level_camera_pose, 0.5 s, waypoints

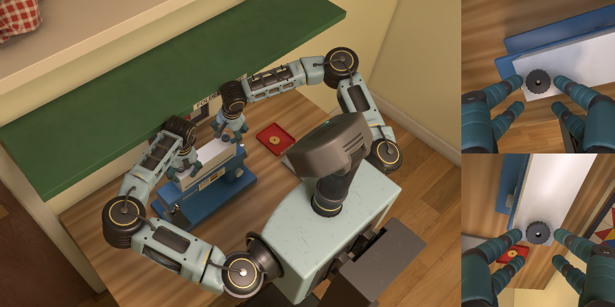R -4 1072 852, -6 98 19, -87 -14 48, 35, tips 18 -26 131, 19 26 131, -19 25 131, -19 -25 131. L -146 1079 701, -6 100 5, 91 4 41, 35, tips 18 26 131, 19 -25 131, -19 -25 131, -19 25 131. Base. Camera 1349, 0 81 58, 100 0 0
R499768463494598519413486548035t500500500i500500500m500500500r500500500 L463770425494600505591504541035t500500500i500500500m500500500r500500500 B500500500

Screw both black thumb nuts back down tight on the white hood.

R494768462484597517428501430035t500499500 L466769430498599513488487598034i500499500 B500501501
